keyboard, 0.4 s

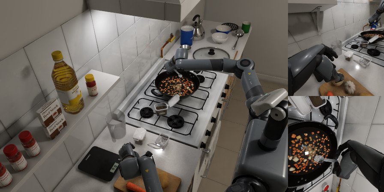R 149 938 1364, 32 66 68, -90 43 1, 0, tips 15 33 107, 25 55 109, 6 45 64, -14 43 58. L -94 949 696, 30 86 41, 60 17 -79, 60, tips 17 -9 124, 27 -85 125, 6 -85 125, -16 -86 121. Camera 1171, -4 65 76, 100 6 0

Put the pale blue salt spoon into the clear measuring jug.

R> r13 s4 i30 q4 l5
